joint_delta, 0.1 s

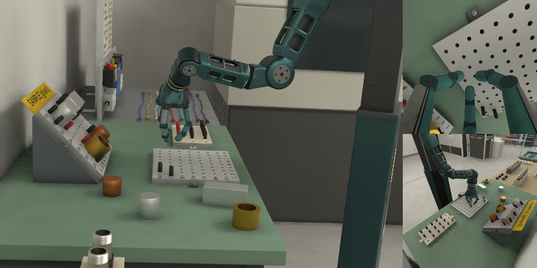R joints -38 16 87 -37 -86 -114, 449 206 79, 0 0 -100, -86 51 0, 24, tips 0 -21 152, 17 10 152, -18 10 152. Torso joints 811. Base. Camera -238 1686 499, 36 -90 -24, -92 -38 6

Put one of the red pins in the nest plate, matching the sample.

R572473537519534437499i500500500m500500499 B500500500
